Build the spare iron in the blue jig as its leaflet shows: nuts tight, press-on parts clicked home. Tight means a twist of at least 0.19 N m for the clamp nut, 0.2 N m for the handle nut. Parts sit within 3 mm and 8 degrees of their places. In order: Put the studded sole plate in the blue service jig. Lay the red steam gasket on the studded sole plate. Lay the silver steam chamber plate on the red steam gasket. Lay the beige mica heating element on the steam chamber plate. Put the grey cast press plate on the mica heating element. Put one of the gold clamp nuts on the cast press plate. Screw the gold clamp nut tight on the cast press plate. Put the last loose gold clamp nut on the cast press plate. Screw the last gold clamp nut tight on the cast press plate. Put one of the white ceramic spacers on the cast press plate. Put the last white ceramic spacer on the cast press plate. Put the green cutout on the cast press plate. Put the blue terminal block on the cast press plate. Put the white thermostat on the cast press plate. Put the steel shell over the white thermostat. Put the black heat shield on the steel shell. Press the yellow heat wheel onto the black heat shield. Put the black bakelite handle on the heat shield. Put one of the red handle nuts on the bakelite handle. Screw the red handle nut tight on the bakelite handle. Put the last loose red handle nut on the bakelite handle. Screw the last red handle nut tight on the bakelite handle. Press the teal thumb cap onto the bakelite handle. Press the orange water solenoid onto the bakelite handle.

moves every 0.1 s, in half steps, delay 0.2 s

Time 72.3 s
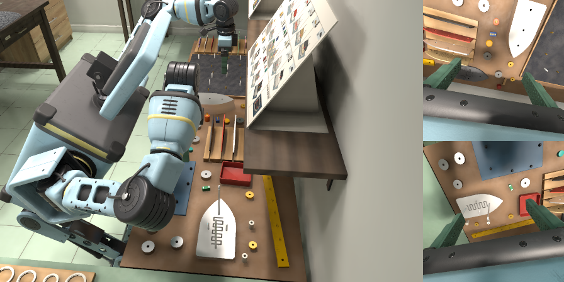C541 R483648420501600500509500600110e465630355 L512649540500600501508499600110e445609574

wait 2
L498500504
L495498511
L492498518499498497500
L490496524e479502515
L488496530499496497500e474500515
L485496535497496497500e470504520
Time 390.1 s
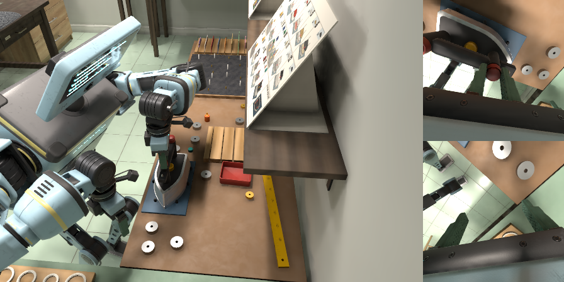C541 R430690385500600500576500435097e379647328 L462678431500600500475500403025e481642503

L496498500500610500500e500500500
L497498501500610500500e498490504
L497498503500610500500
L497498503500598500500
L498498504500558500500e498502499
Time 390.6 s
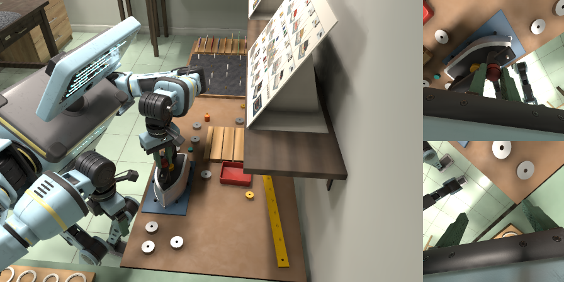C541 R430689385500600500576500435097e379646328 L462678431500600499408500460025e481644503

hold
hold
hold
L498498504500456500514e494470508
L498498504500410500500e491454516
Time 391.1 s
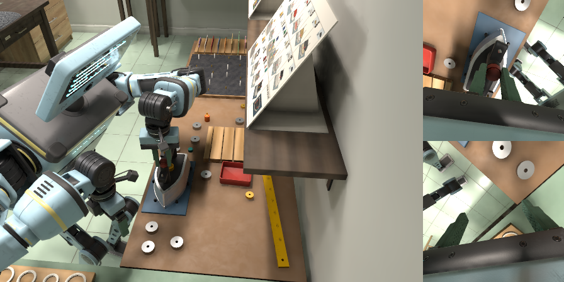C541 R430689385500600500576500435097e379646328 L461678431500600499400500494025e481644502

L499496502500392500500
L500498500499390502500
L501502498499390502500e495480507
L500502500502390501500
L500498500500388500500e492474508
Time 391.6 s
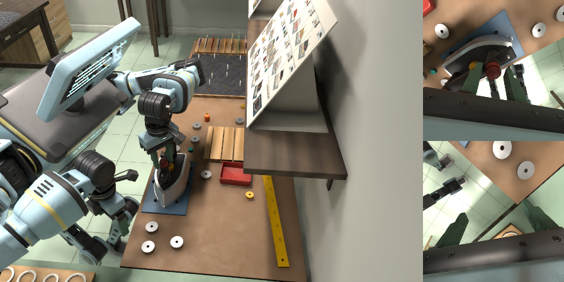C541 R430689385500600500576500435097e379647328 L461678431500600499438499421039e480636505

L500500500500388500500
L500500500500392500500
L500500500500396500500
L500500500500394500500
L500500500499390502500
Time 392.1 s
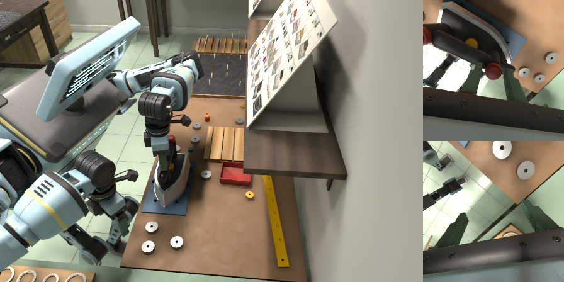C541 R430689385500600500576500435097e379647328 L461678431500600500536499407039e478631506

L500500500499390502500e490474504
L500500500500390500500
L498500499500390500500e486470503
L498500499500388500500
L500500500500390500500e484470502
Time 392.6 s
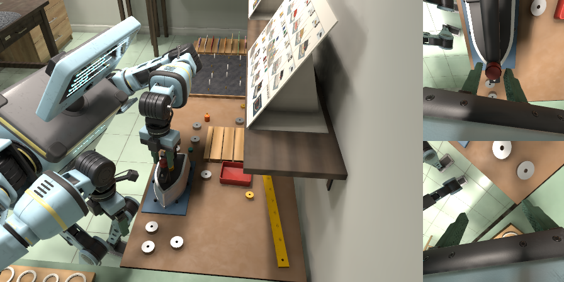C541 R430689385500600500576500435097e379646328 L461678431500600499600500493039e475624507

L500500500499390502500
L500500500499390502500e481470503
L500500500500390500500
L500500500500390500500e478468500
L500500500500390500500
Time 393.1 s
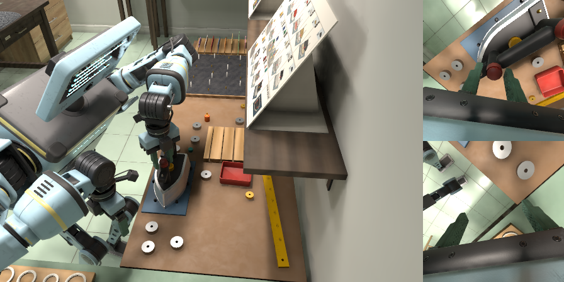C541 R430690385500600500576500435097e379647328 L461678431500600499565500576039e470616508

L500500500500394500500e475468498
L500500500500400500461
L500498500500464500500e517522501
L500498500500548500500e555574503
L504502500499596502500
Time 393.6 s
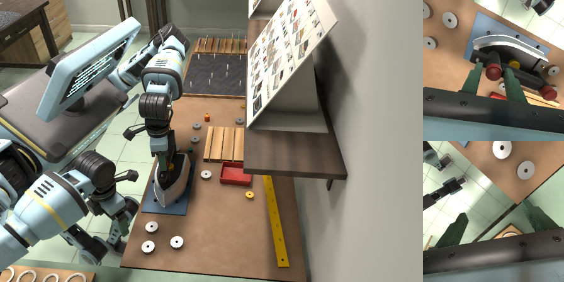C541 R429689385500600500576500435097e379647328 L461677431501600500480500598026e467612507

L504502500499610502500
L503502499500612500500
L503502497498614499500e516532498
L503502497498614499500
L502502496500612500500e510524496
